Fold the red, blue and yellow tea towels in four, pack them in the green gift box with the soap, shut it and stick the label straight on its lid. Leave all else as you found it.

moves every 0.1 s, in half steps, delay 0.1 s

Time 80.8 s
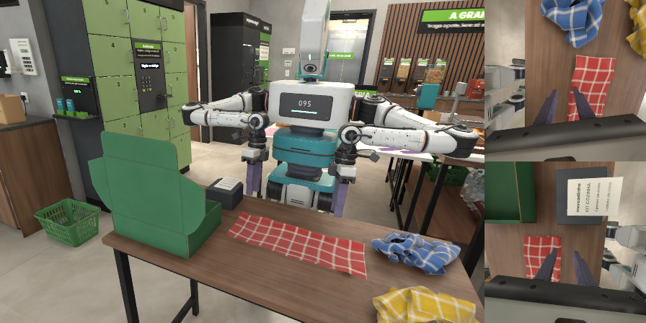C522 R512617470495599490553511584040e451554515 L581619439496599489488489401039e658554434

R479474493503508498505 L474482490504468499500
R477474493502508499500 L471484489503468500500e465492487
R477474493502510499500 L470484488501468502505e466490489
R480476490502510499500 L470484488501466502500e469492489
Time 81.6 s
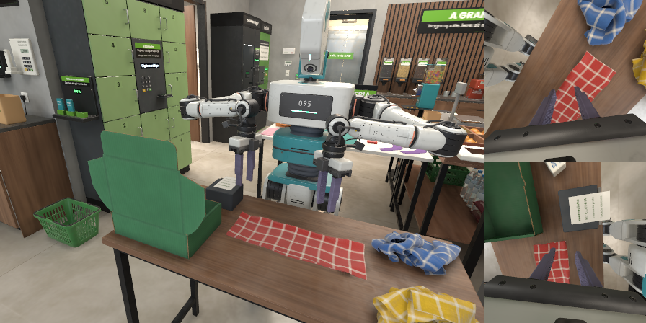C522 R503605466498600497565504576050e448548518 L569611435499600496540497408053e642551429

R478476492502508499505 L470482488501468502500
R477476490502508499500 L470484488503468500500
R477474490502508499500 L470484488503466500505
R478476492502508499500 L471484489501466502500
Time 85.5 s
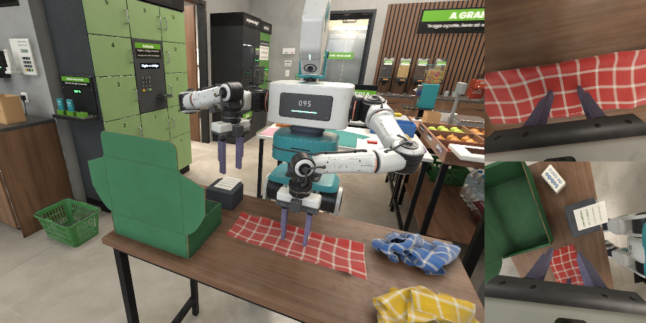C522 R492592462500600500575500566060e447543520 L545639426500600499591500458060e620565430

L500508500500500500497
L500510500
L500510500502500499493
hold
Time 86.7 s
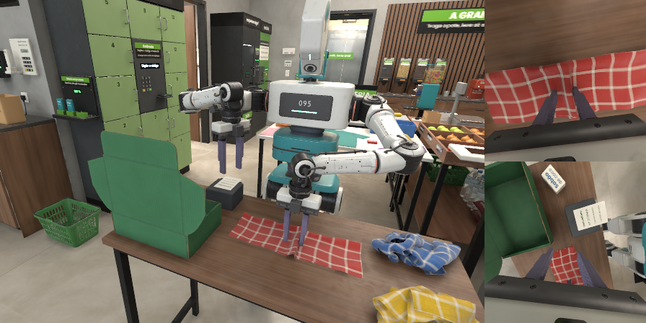C522 R492592462500600500575500566060e447543520 L545639426499600499591500458033e620565430

L503508500502500499493
L503510500
L503510500499500498493
L503508500
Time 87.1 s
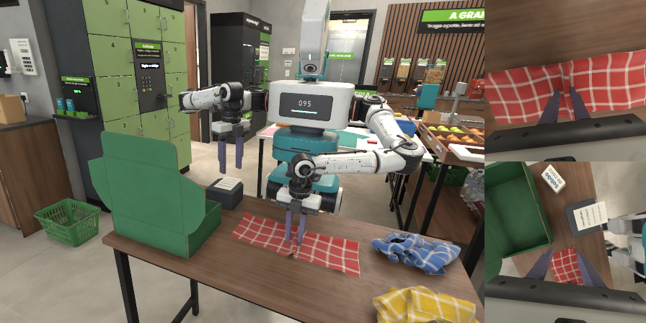C522 R492592462500600500575500566060e447543520 L545639426500600500591500458020e620565430

L501508502502500499493
hold
L501508502500500500494
hold
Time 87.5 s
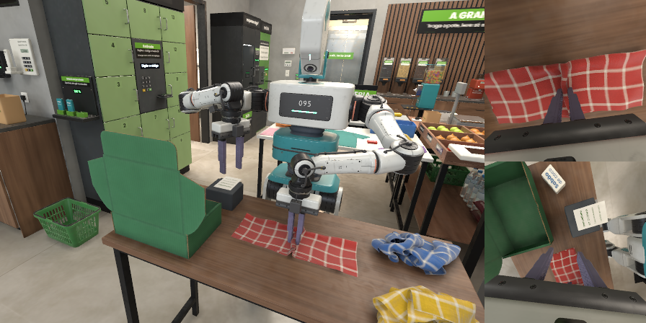C522 R492592462500600500575500566060e448543520 L545639426500600500591500458011e620565430

L501510502500500500494
L501508502502500499494
L501508502502500499495
L500510503500500500495
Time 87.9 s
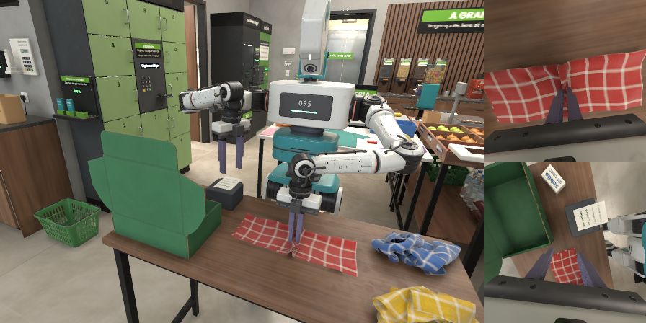C522 R492592462500600500575500566060e448543520 L546639426500600499591500458009e620565430

L500508503500500500495
hold
hold
hold
L500492500
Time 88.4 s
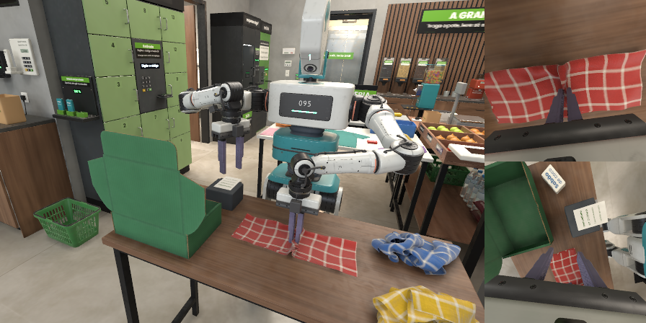C522 R492592462500600500575500566060e448543520 L546639426500600499591499458008e620565430

L500482503
L500478503503502500500
L500472500
L500468497
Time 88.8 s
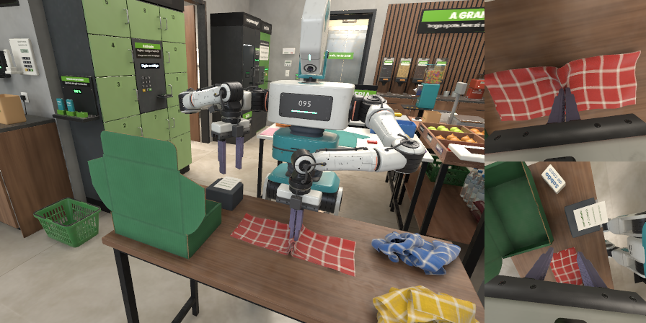C522 R492592462500600500575500566060e447543520 L546634426500600500590500457004e620563429

L500468500501500502490
L500460500
L500450497498502501500
L498446497
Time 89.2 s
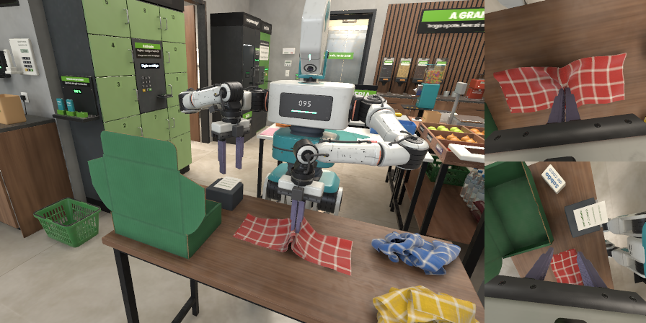C522 R492592462500600500575500566060e447543520 L546627426499600500590501457004e621560429

L498446497499502498500
L498446497499504498500
L498444497498502501500e499468496
L500446497498502501500e502468496
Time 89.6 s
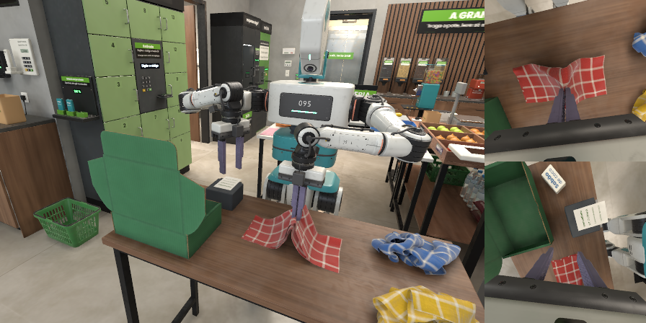C522 R492592462500600500575500566060e448543520 L545615425499600499589500455003e620555428

L500446497498502501500
L499446496498502501500
L498446497498502501500
L499446498499502498500
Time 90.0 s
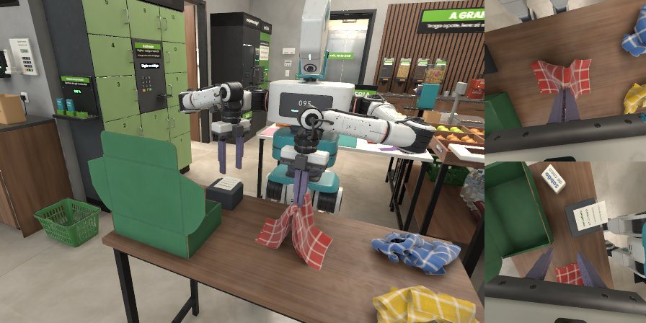C522 R492592462500600500575500566060e448543520 L545602424498600498589501454003e620548427

L498446497497504500500
L499448496e503458500
L499450496498504501500e501448502
L497464492498514501500e494464502
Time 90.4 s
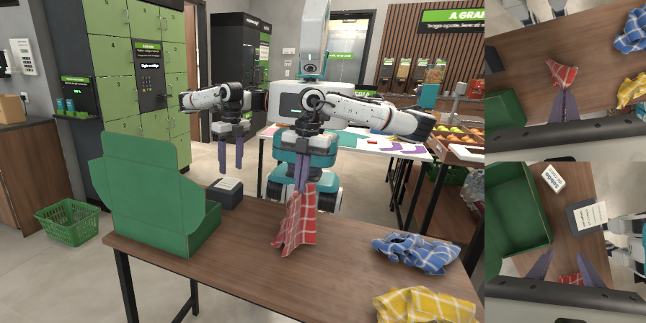C522 R492592462500600500575500566060e447543520 L545590424498600496588500452003e619541427

L493480491497524500500
L493488491497530500500
L493488491497530500500
L491488489496530498500
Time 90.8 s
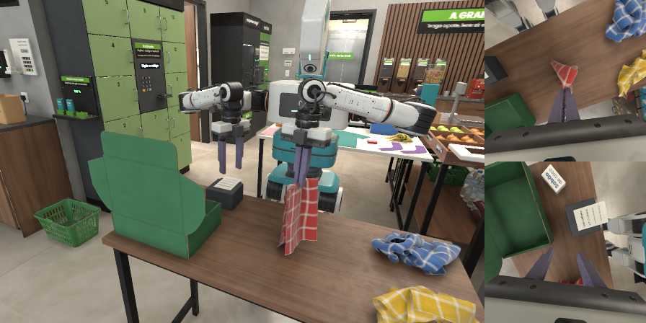C522 R492592462500600500575500566060e448543520 L543586422497600495577499437003e618536427

L491488489496530498500
L491488489496530498500
L493488491497530500500
L491488492497530500500
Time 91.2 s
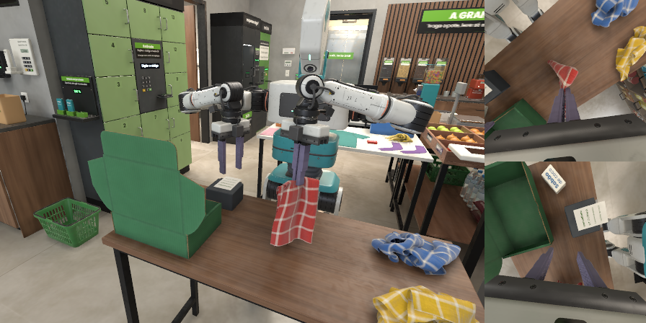C522 R492592462500600500575500566060e447543520 L542583419497600493561496421003e616535428

L491488492497530500500
L490488490496530498500
L491488489496530498500
L490494485496530498500
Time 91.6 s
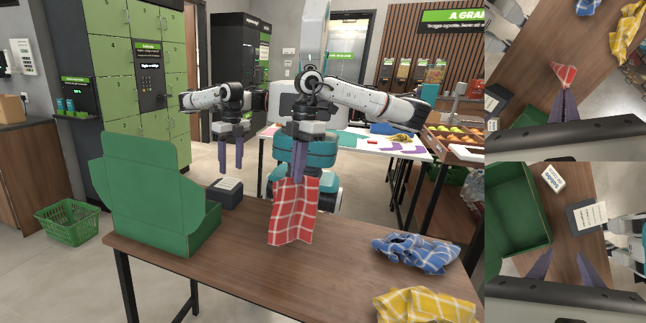C522 R492592462500600500575500566060e448543520 L539580417496600491538493408003e614533428

L491500479496530498500
L489502476496528498500
L487502477496528498500
L488502479496528498500e490490503
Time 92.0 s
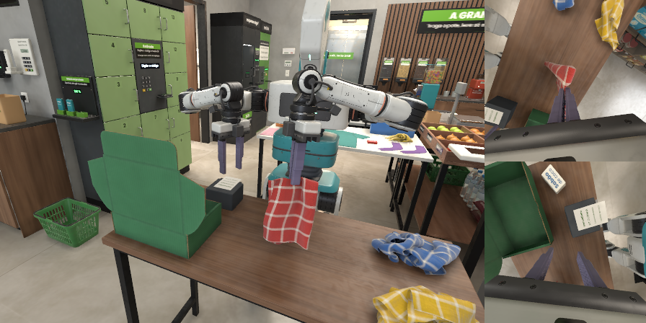C522 R492592462500600500575500566060e448543520 L537580412495599489517490402003e612533429

L490500477496528498500
L487500477496530498500
L487502477495530497500
L489502476495528497500
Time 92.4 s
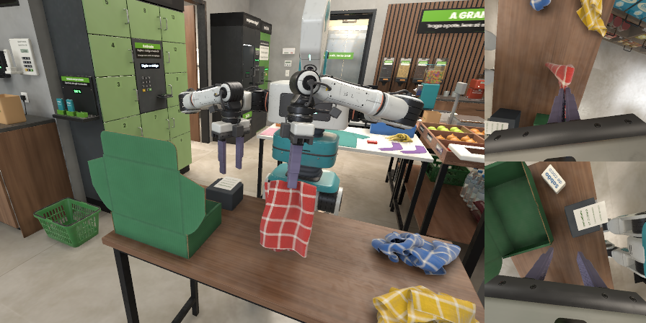C522 R492592462500600500575500566060e448543520 L534580408495599488497488401003e610532429

L487500477496528498500
L488502479496530498500
L488502479494530499500
L487502477494528499500
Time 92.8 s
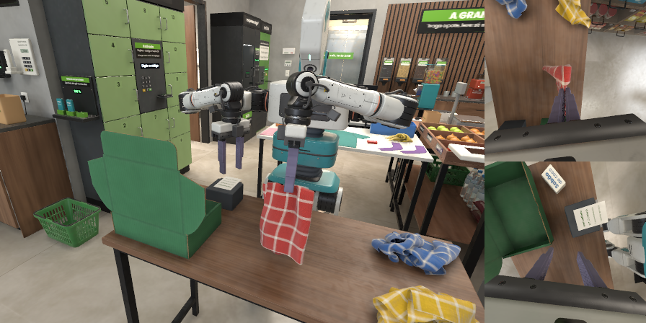C522 R492592462500600500575500566060e448543520 L532581403494599486475485404003e607532430

L488502479496526498500
L493502488498516497500
L499500496499506498500
hold
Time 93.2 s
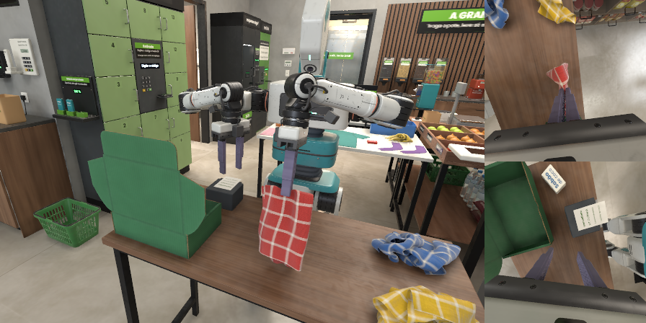C522 R492592462500600500575500566060e448543520 L530581399493599485460483410003e605532431

hold
hold
hold
hold
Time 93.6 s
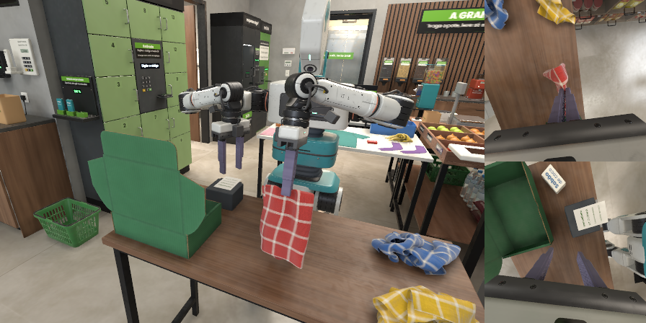C522 R492592462500600500575500566060e448543520 L530581399493599485460483410003e605532431

hold
hold
hold
hold
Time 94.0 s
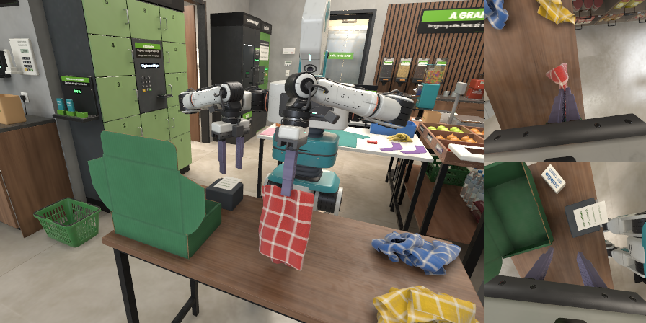C522 R492592462500600500575500566060e448543520 L530581399493599485460483410003e605532431

hold
hold
hold
hold
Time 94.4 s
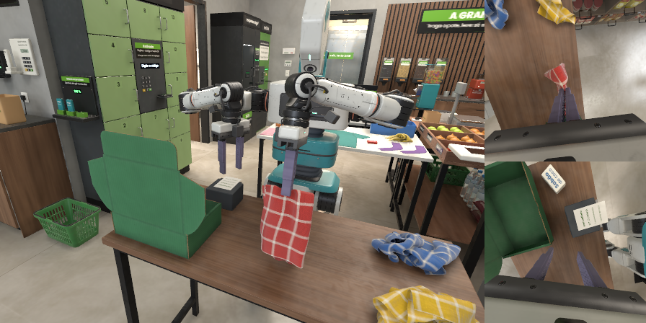C522 R492592462500600500575500566060e448543520 L530581399493599485460483410003e605532431

hold
hold
hold
hold
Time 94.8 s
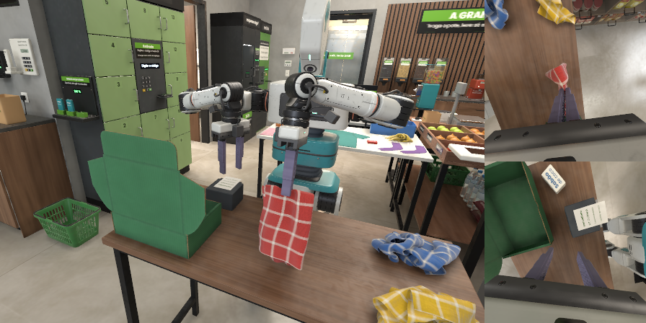C522 R492592462500600500575500566060e448543520 L530581399493599485460483410003e605532431

hold
hold
hold
hold
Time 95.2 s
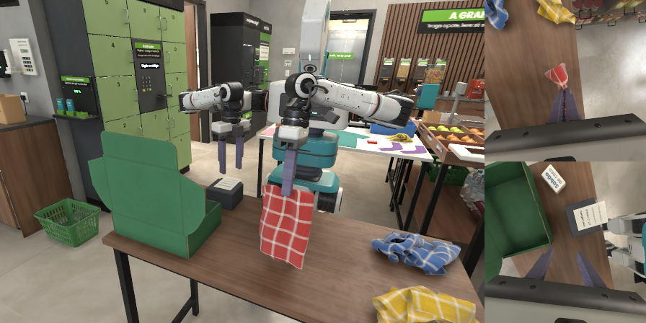C522 R492592462500600500575500566060e448543520 L530581399493599485460483410003e605532431

hold
L499500498
L496506495498500501500
L497514492497500502500
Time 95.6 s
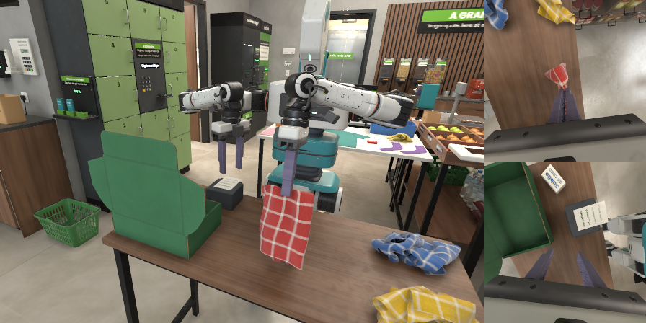C522 R492592462500600500575500566060e448543520 L530582398493598484461483410003e605532431

L497518490494500502500
L495518491494500502500
L498518501
L506518511497500502500
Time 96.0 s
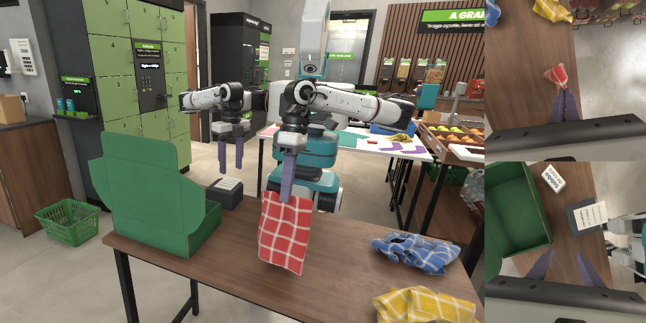C522 R492592462500600500575500566060e448543520 L529585397491598481461479410003e605534430

L507518515494500502500
L507520515
L505520516498500501500
L507518515497500502500e519502495
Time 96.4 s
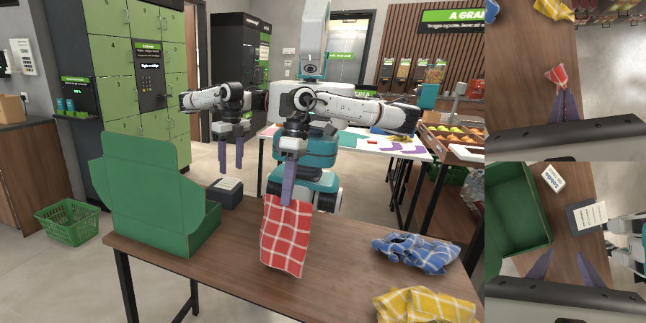C522 R492592462500600500575500566060e448543520 L530589400490597478462476411003e609537429

L508518517496500501500
L506520518496502501500
L509524521495502504500
L513526526495500504500
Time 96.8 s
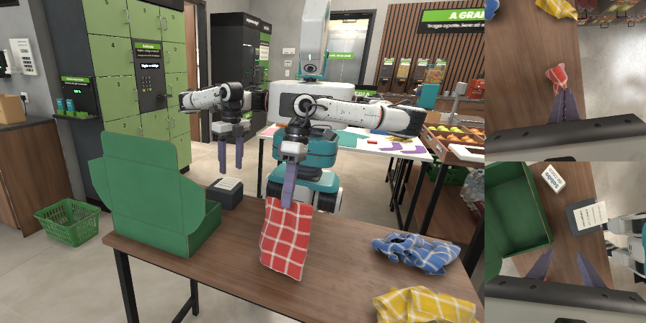C522 R492592462500600500575500566060e447543520 L532595405488596474462471412003e615539428

L514526527494500502500
L512526529494500502500
R500500500 L512526529492500503500
L512526529492500503500
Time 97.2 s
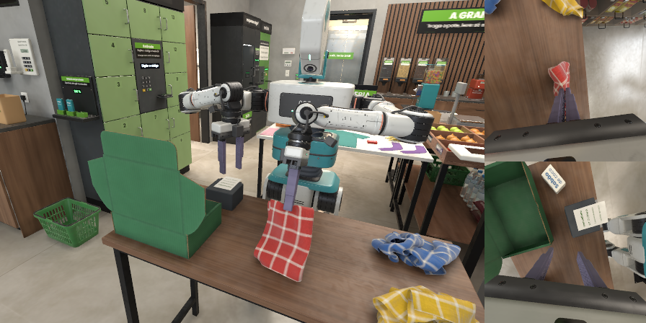C522 R492592462500600500575500566060e447543520 L535600410486594470463467413003e618541427

L512528529494500502500
L511528530494500502500
L511526527492500503500
L514526527492500503500
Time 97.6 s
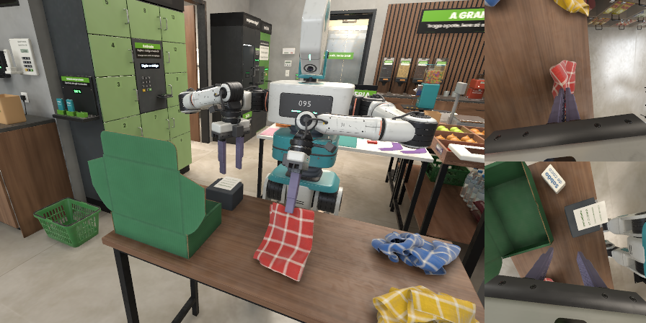C522 R492592462500600500575500566060e448543520 L538606417484592463464460416003e622545427

L512526529494500502500
L512526529494500502500
L512526529492500503500
L512526529492500503500
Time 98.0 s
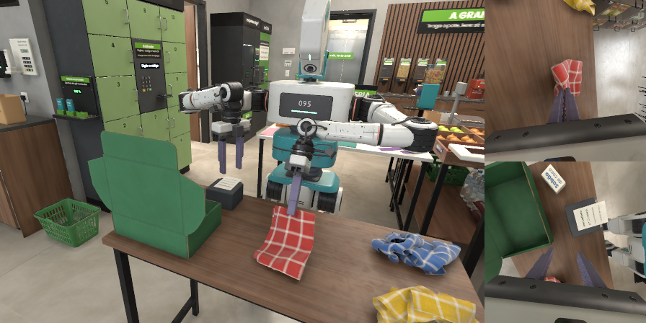C522 R492592462500600500575500566060e448543520 L540612423482590459465455418003e623548427

L512526529492500503500
L512526529492502503500
L511524527494502502500e494508502
L511522527494500502500
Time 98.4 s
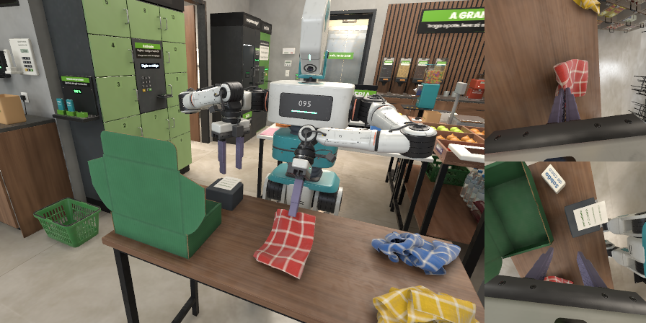C522 R492592462500600500575500566060e448543520 L543618430479586454466449421003e624552427

L511522527494500502500
L513522526494500502500
L510520525494500502500
L511520527494500502500
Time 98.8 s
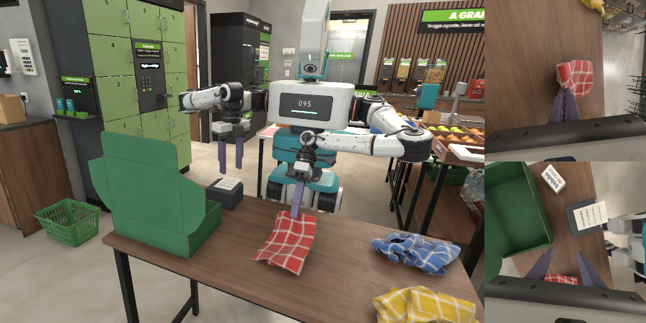C522 R492592462500600500575500566060e448543520 L546623436478584450467445423003e622556428

L511522527494500502500
L513522526494500502500
L511522527494500502500
L511520527494500502500
